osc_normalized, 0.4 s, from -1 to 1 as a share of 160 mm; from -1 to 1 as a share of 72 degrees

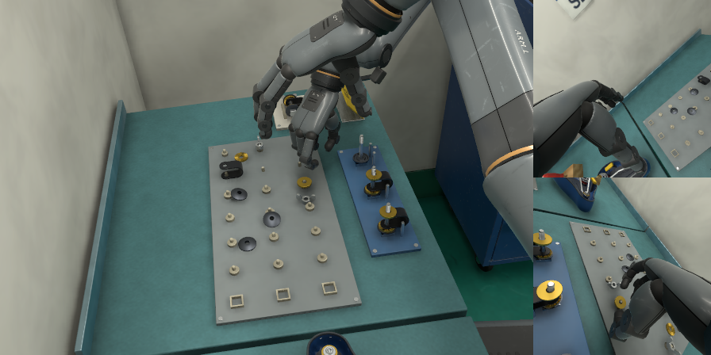R 480 -179 67, -7 4 -100, 68 73 -2, 23, tips 17 19 108, 26 73 110, 6 44 74, -13 41 66. L 497 92 369, 0 0 -100, -100 0 0, 96, tips 17 13 122, 29 -106 123, 6 -107 125, -18 -107 121. Camera 516 642 753, 7 -75 -66, -100 -1 -8

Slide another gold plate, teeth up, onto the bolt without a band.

[0.191, -0.147, -0.036, -0.010, 0.004, -0.306, 0.52, 0.000, 0.000, 0.000, 0.000, 0.000, 0.000, 0.000, 0.000, 0.000, 0.000, 0.000, 0.000, 0.000, 0.001, 0.000, 0.000, 0.000, 0.000, -1.00, 0.000, 0.000, 0.000, 0.000, 0.000, 0.000, 0.000, 0.000, 0.000, 0.000, 0.000, 0.000]
